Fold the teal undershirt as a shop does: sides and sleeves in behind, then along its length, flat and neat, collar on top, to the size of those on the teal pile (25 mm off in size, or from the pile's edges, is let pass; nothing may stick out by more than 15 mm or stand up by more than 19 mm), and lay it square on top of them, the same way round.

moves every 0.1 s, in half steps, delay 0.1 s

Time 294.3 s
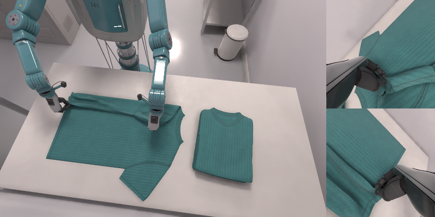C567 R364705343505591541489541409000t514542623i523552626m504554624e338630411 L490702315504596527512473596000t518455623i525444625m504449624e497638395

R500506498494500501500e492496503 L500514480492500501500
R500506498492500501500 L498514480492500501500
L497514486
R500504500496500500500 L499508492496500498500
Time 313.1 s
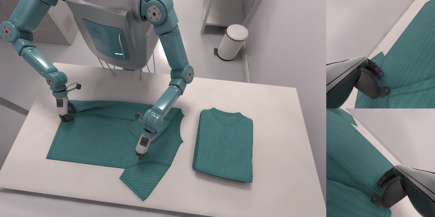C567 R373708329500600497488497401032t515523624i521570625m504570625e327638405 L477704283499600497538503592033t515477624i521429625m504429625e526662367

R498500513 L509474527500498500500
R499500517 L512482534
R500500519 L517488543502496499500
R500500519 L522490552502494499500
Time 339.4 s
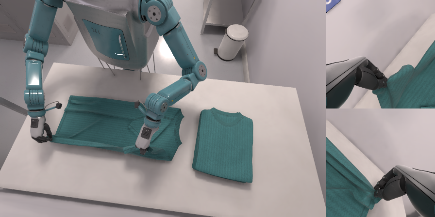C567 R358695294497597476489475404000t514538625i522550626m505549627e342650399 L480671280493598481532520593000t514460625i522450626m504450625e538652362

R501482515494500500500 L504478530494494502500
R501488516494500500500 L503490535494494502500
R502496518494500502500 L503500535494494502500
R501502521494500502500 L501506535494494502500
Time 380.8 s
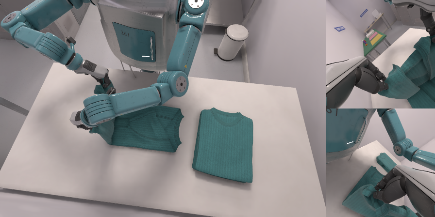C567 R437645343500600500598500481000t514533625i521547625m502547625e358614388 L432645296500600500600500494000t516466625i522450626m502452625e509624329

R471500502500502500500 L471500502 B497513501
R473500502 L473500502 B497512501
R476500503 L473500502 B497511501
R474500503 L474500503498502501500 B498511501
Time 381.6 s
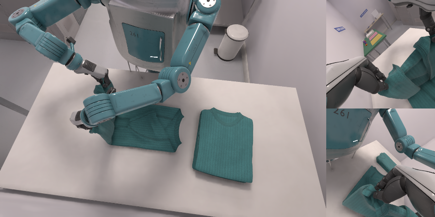C567 R437645343500600500598500480000t514533625i521547625m502547625e363614393 L432645296500600500600500494000t516466625i522450626m502452625e511619330

R482500501 L482500501 B498508501
R484500502 L484498501 B498507500
R488500501 L486500502 B499506500
R488500501 L488500501 B499505501
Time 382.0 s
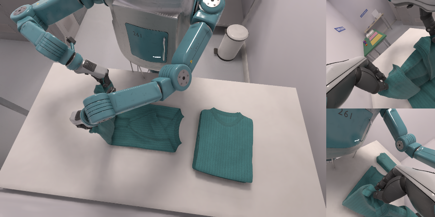C567 R437645343500600500598500481000t514533625i521547625m502547625e365612395 L432645296500600500600500494000t516466625i522450626m502452625e511617331

R487500499 L488500501 B499505501
R492500500 L492500500 B499504500
R494500502 L494500500 B499503500
R494500502 L494500500 B499503500
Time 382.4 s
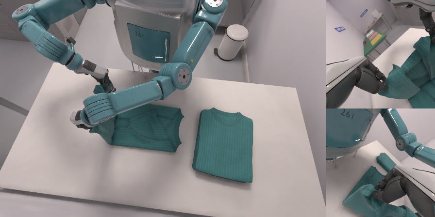C567 R437645343500600500598500481000t514533625i521547625m502547625e366612396 L432645296500600500600500494000t516466625i522450626m502452625e511616332

hold
L498498501
hold
R498500501 L498500501
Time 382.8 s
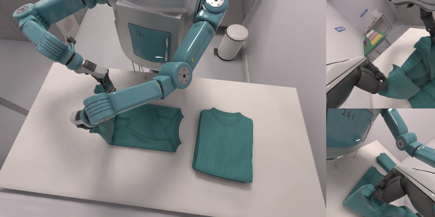C567 R437645343500600500598500481000t514533625i521547625m502547625e367612396 L432645296500600500600500494000t516466625i522450626m502452625e511615332

hold
hold
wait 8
R508502500 L508502500
R518504499 L518504499501500502500
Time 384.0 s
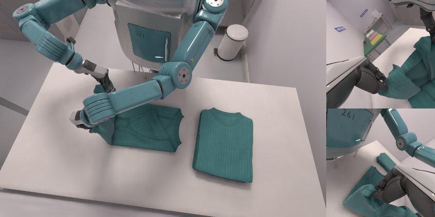C567 R437645343500600500598500481000t514533625i521547625m502547625e367612396 L432645296500600500600500494000t516466625i522450626m502452625e511615332

R526506497501500502500 L526506497e535512486
R528506496 L530506496501500502500e543506482
R530508498 L532508495501500504500e545510483
R535510498 L534512496e544518487
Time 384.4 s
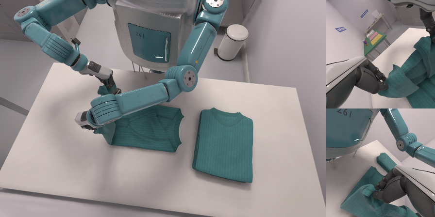C567 R442646343499600500598501481000t514533625i521547625m502547625e369613392 L437647295498600499600502494000t516466625i522450626m502452625e520619328

R538514495501500502500 L538514495501500504500
R542514494 L542514494501502504500
R545516496499502502500 L544516494501502504500
R545520498 L546518495501500504500
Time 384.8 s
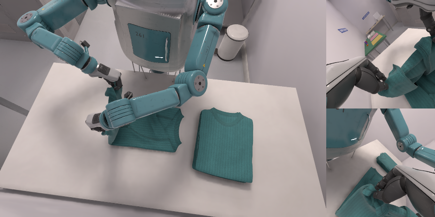C567 R451649342498600501598502480000t514533625i521547625m502547625e374615386 L446649294495600500600505494000t516466625i522450626m502452626e529624327

R547522497501500502500 L546522495502500506500
R548526495501500502500 L546526495502500506500
R548530495501500502500 L546530495500500506500
R546534495 L546532493500500506500e541536513
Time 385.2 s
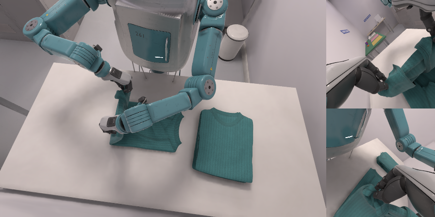C567 R461654341496600501598504480000t514533625i521547625m502547625e380618379 L455654293491600501599509494000t515466625i522450626m502452626e539631327

R546538495499500502500 L546536493502500506500
R547540497 L546540493502500506500
R549542496501500502500 L548542495500500506500
R546542495 L546542495500500506500
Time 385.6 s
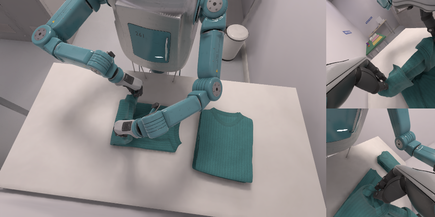C567 R471663339494600501598506480000t514533625i521547625m502547625e388622374 L465662291486599501599514494000t515466625i522450626m502452626e548638331

R546542495501500502500 L544542494502500506500
R545540496e538514481 L544540494502502506500
R543538496499502502500 L544540494
R543538496 L543538496499500504500
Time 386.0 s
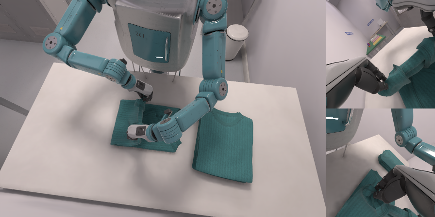C567 R481672338493600502598507480000t514533625i521547625m502547625e397626370 L475671290482598501598518494000t515466625i522450626m502452626e556643334

R541538497 L541538497
R536536496501500502500 L539536497501500504500
R534532496 L536534496501500504500
R532530497 L534532495501500504500
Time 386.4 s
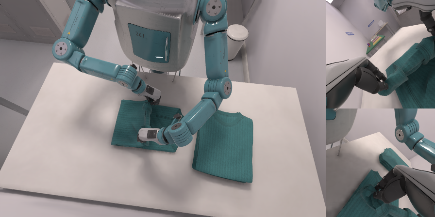C567 R489680337491600502597509479000t514533625i521547625m502547625e405630368 L483679289479598501598521494000t515466625i522450626m502452626e561646338

R530530498500502500500m503490494 L532532497
R527528499 L529528498499500502500
R525524499 L524526497499500502500
R522520498499500502500m502489494 L522522496501500502500
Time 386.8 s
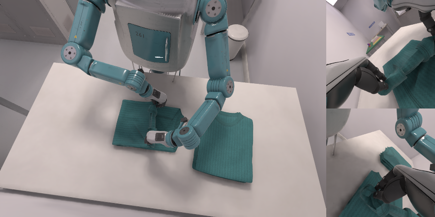C567 R495686337491600502597509479000t514533625i521547625m503548625e411633367 L490686288477597501597523494000t515466625i522450626m502452626e565649340

R518518497 L518518499501500502500
R512514499 L515514500501500502500
R508508500 L508508498
hold
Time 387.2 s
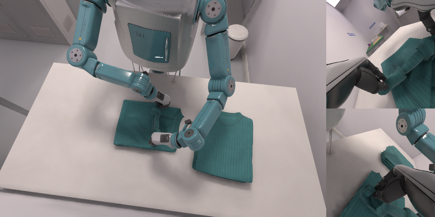C567 R498689336490599502597511479000t515533625i521547625m505548626e414634366 L493689288476597501597524494000t515466625i522450626m502452626e566649341

L500500500
hold
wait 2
L498498501
hold
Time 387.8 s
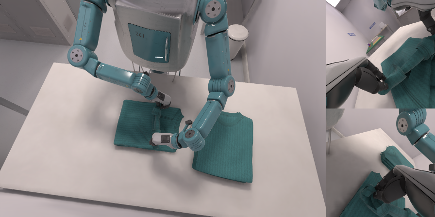C567 R499689336490599502597510479000t515533625i521547625m505548626e414635366 L493689288476597502597524494000t515466625i522450626m502452626e566649341

hold
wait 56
R506506500 L506504498
R512510499 L512510497
R520516498 L518516497501500502500
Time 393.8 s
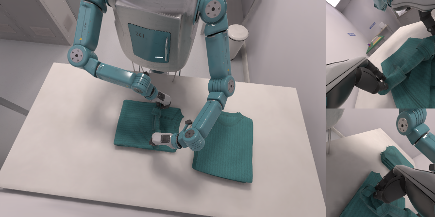C567 R499690336490599502597510479000t515533625i521547625m505548626e415635366 L494689288476597502597524494000t515466625i522450626m502452626e566649341

R524520497 L522520498
R526526497 L526526497501502502500
R529528498 L530528496
R529530498 L530528496
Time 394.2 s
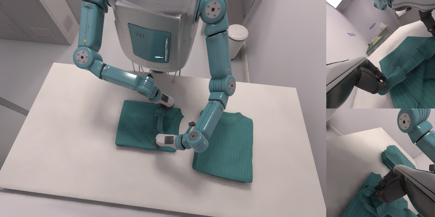C567 R504694335490599502597510479000t515533625i521547625m505548626e420637366 L498694287475597502597525493000t515466625i522450626m502452626e567650342

R529530498 L530528496
R525530499 L526528497
R520526498 L524526497
R516522498 L520522498
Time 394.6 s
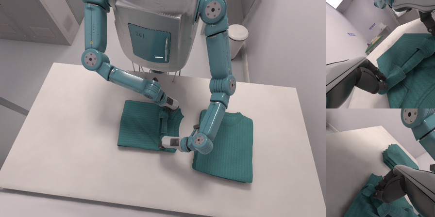C567 R510701335490599502597511479000t515533625i521547625m505548626e428640367 L505700286475597502596526493000t515466625i522450626m502451626e568651344

R512516499 L514518498
R506510500 L508510498
R502504499
hold
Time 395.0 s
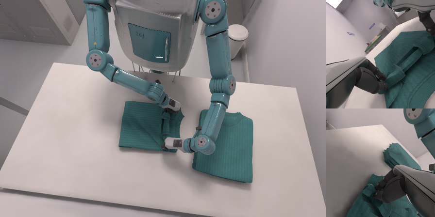C567 R512704335490599502597511479000t515533625i521547625m505548626e430641368 L507704286475597502596526493000t515466625i522450626m502451626e568651344

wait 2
L498500501
R498502501 L494500500
R496502501 L490502501499502498500
R496504499 L488502501
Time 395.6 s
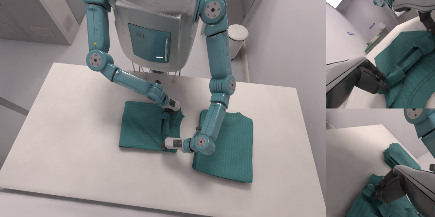C567 R512704335490599502597510479000t515533625i521547625m505548626e430641368 L507703286475597502596525493000t515466625i522450626m502451626e567651344

R494504500 L486502502499500496500
R494504500 L486502502
R494504502 L486502502499500496500
R494504502 L486504502
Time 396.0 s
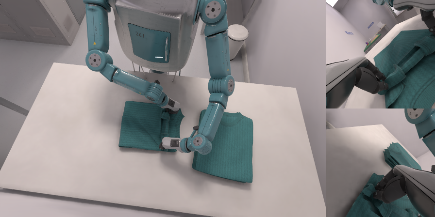C567 R511705335490599502597510479000t515533625i521547625m505548626e429642368 L504704286477597501597523492000t515466625i522450626m502452626e566651343

L488502501501500498500
R496502499 L492502500
R498502501
hold
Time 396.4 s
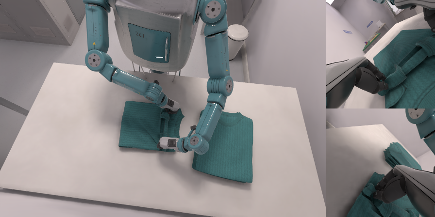C567 R510705335490599502597510479000t515533625i521547625m505548626e428642368 L502704287479598502597521492000t515466625i522450626m502452626e565651343

hold
hold
R502502499499502498500t504530488i498484492m500492495 L502500499499500496500t503468487i497518491m503508495
R502500499499502496500t502514495i499499498m499504498 L502500499500500492500t501484494i499503497m502498498
R502500499500500494500t501496499i500515501m499514500 L504500499499500490500t500503498i499487501m500487500
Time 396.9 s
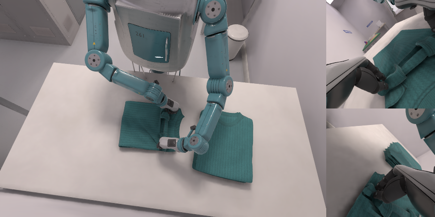C567 R511705335491600502597510478000t515533625i521548625m504548626e428642368 L502704286481598502598519492001t516466625i522450626m503451626e565651343

R504500499500500492500t501489500i500522500m500517500 L504500499499500488500t499511499i499483501m501484500
R506500498497500490500t501486501i500521500m501515500 L506498498498500486500t499514500i499483499m501486499
R506498498497500490500i500512500m500511500 L506498498499500484500m501488500
R504498499497500490500t500497500i500503500m500506500 L504498501499500484500t500504500i500495499m500494500
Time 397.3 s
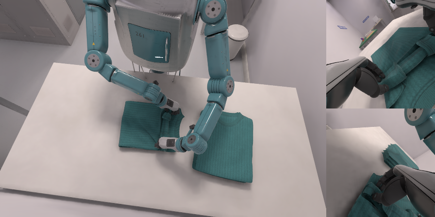C567 R512705335497600501598503478029t515524625i521570625m504566625e426644370 L503704286490600501599510492028t515476624i521432626m504434625e565649341

R506498498497500490500e492502502 L504498501499500484500t501500500i500499500
R506498498497500490500 L506498498498500486500t500499500
R506498498500500492500 L506500498498500486500t500499500
R504500501500500492500 L504500499499500488500
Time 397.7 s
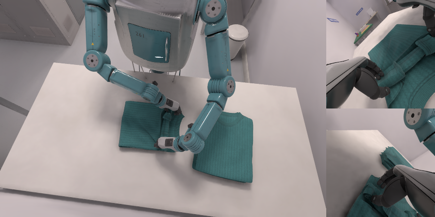C567 R513705334503600499597496478033t515523624i521571625m504571625e425644370 L505704286501600500600498492033t515477624i521429625m504430625e565648340

L502500499500500492500
R502500499
R502500499499500498500
hold
